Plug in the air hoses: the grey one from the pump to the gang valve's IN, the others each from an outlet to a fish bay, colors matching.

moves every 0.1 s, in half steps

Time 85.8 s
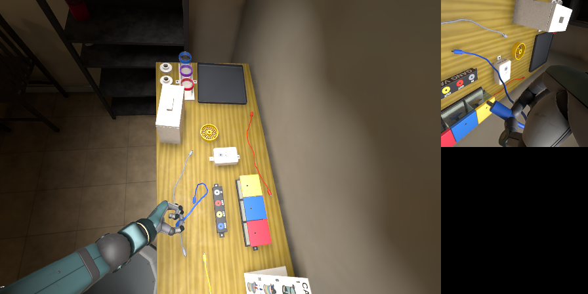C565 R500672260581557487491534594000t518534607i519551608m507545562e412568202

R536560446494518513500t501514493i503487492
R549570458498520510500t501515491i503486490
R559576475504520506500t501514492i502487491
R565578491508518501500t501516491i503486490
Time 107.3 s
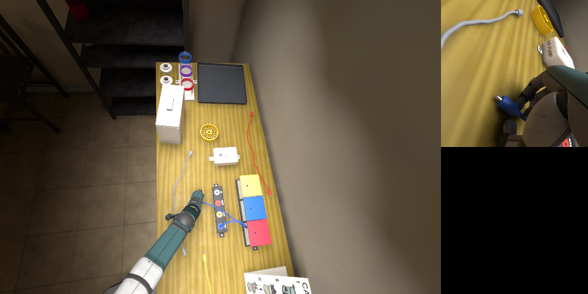C565 R513754286521598494528500596008t518531606i518563607m506543574e462644204

hold
R501496501499500501500i499500501
R501490504
R501490504
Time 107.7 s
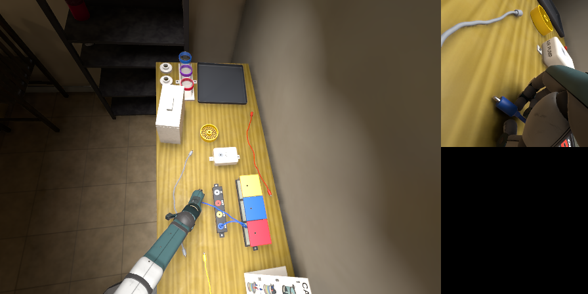C565 R513753287521598494528500596008t518531606i518563608m506543574e462643204

hold
hold
hold
Rt500505500i501495500
hold
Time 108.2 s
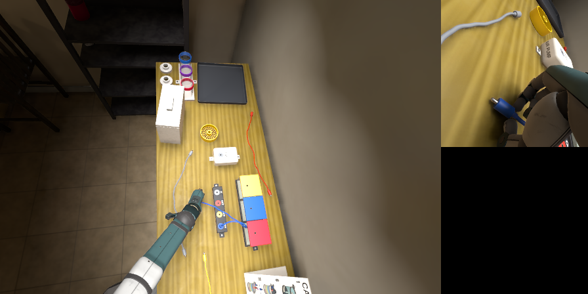C565 R513752287521598494528500596005t518533606i518561608m506543574e461643204

Ri501495500
Ri500495500
Rt500501500i500495500
Rt500497500i500495500
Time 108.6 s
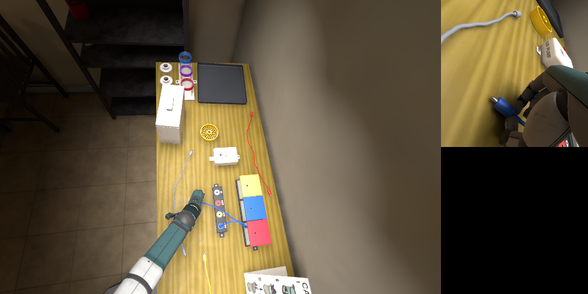C565 R513752287521598494528500596000t517535606i519556608m506543574e461643204

Rt500498500i500499499
Rt501505497i501494496m500500498
Rt501509496i502492495m500500497
Rm500500497
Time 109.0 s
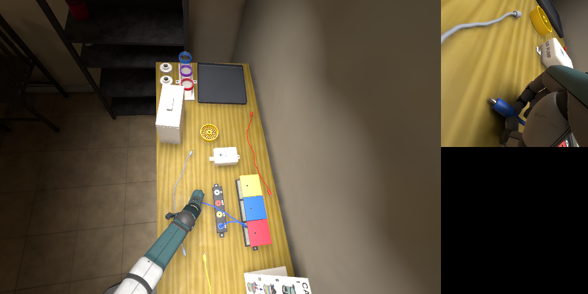C565 R513752287521598494528500596000t518536605i520553607m506543572e461643204

Rm500500497
Rt501508497m500500497
Ri500493496m500500497
Ri500492496m500500497
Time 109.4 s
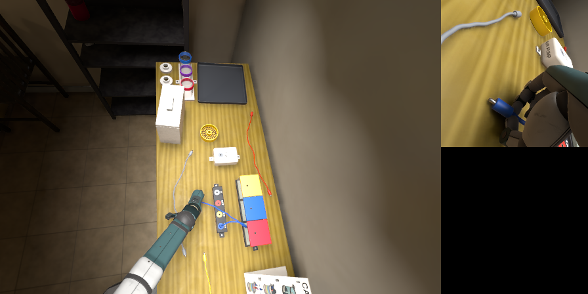C565 R513752287521598494528500596000t518536606i519553607m506543568e461643204

Rt501509496m500500497
Ri502491495m500500497
Rm500500497
hold
Rm500501498
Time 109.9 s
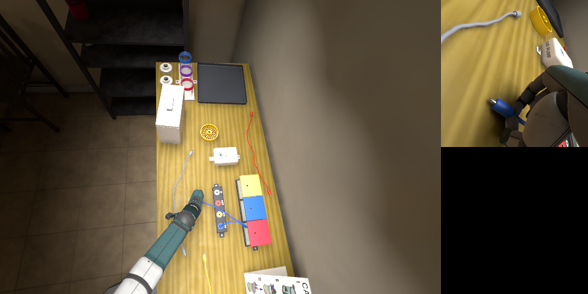C565 R513752287521598494528500596000t518536606i519553607m506544564e461643204

hold
Rm500501499
R500494500
R500482500
R501468499
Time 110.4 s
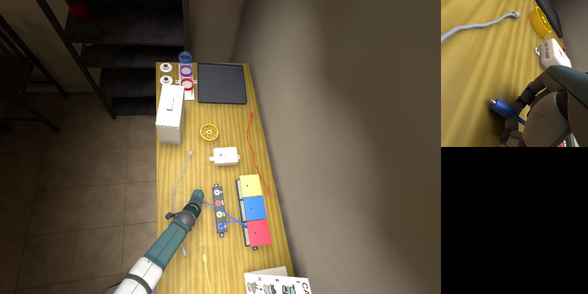C565 R513750287521598494528500596000t518536606i519553607m506545563e461642204

R503458497
R506448497500498497500
R510444496499496496500
R523442495496490490500
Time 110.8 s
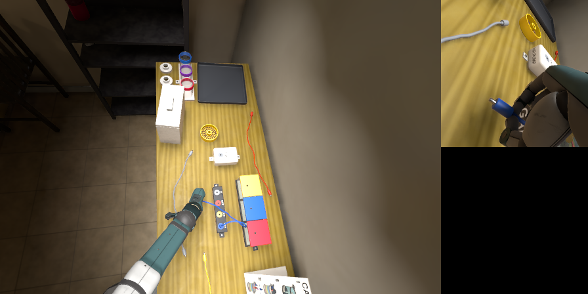C565 R515740286523597494527500596000t518536606i519553607m506545563e461633203

R536440492495484483500
R549438488494480478500
R557442486491478476500
R559446484491476473500
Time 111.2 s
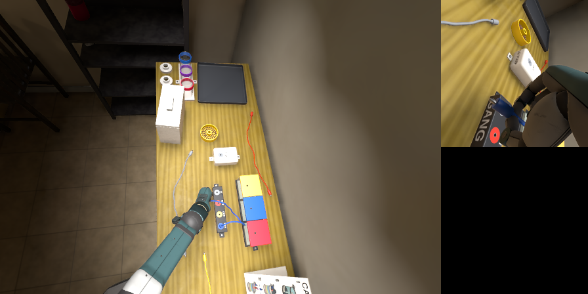C565 R525727284538592494513501599000t518536606i519553607m506545563e463626199

R559448484490476471500
R559448484489478473500
R559448484489478473500
R559450484489478470500
